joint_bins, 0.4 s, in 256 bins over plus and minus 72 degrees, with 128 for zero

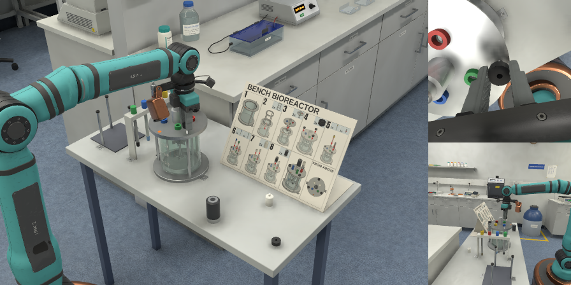R joints -15 -4 102 0 82 -164, 602 143 219, 0 -1 -100, -2 -100 1, 24. Camera -20 -1125 1072, 41 73 -55, 86 -51 -3

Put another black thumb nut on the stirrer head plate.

128 128 129 128 126 128 0
